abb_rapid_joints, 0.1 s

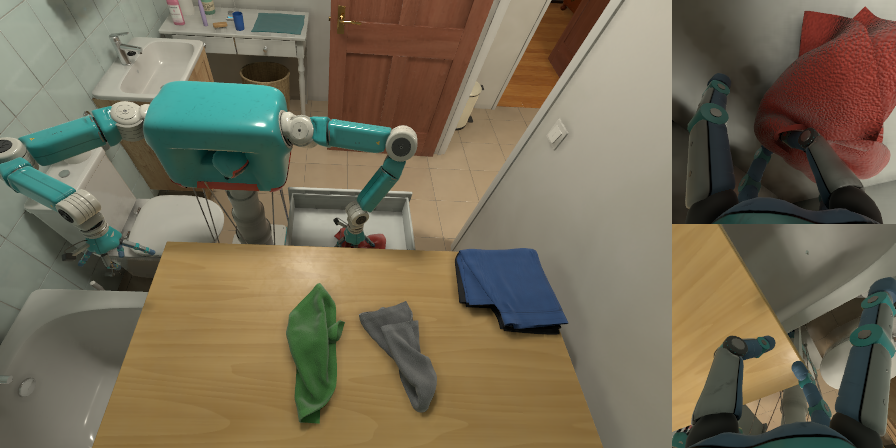R joints 79 67 -68 117 87 -83 -128, 445 -241 1000, 17 4 -98, -95 -25 -17, 31, tips 0 -22 123, 96 0 109, 0 22 123, -96 0 108. L joints 49 96 -110 125 -140 33 -102, 212 475 740, 9 2 -100, -98 -18 -9, 3, tips 0 -2 121, 75 0 122, 0 -18 122, -85 0 118. Torso joints 450. Base. Camera 883 376 1881, -57 2 -82, -3 100 4
T_ROB_R: MoveAbsJ [78.8,67.5,-68.1,116.8,87.3,-83.0,-127.9], vmax, fine, tool0;
T_ROB_R: g_MoveTo 30.5;
T_ROB_R: Set_thumb [0.0,-22.0,123.1];
T_ROB_R: Set_index [96.2,0.0,108.7];
T_ROB_R: Set_middle [0.0,21.9,123.3];
T_ROB_R: Set_ring [-96.0,0.0,108.4];
T_ROB_L: MoveAbsJ [48.6,96.4,-109.7,124.9,-139.8,32.9,-102.5], vmax, fine, tool0;
T_ROB_L: g_MoveTo 2.9;
T_ROB_L: Set_thumb [0.0,-1.9,120.7];
T_ROB_L: Set_index [75.2,0.0,122.2];
T_ROB_L: Set_middle [0.0,-18.2,122.0];
T_ROB_L: Set_ring [-84.7,0.0,117.7];
Set_torso [450.3];
Set_base [0.0,0.0,0.0];

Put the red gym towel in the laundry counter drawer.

T_ROB_R: g_MoveTo 30.4;
T_ROB_R: Set_index [95.7,0.0,109.1];
T_ROB_R: Set_middle [0.0,21.8,123.3];
T_ROB_R: Set_ring [-96.3,0.0,108.1];
T_ROB_L: MoveAbsJ [47.9,95.5,-109.1,125.1,-140.9,33.8,-100.0], vmax, fine, tool0;
T_ROB_L: g_MoveTo 0.0;
T_ROB_L: Set_thumb [0.0,-23.2,101.6];
T_ROB_L: Set_index [75.7,0.0,121.8];
T_ROB_L: Set_middle [0.0,17.7,95.3];
T_ROB_L: Set_ring [-84.5,0.0,118.2];
Set_base [-0.1,0.0,0.0];
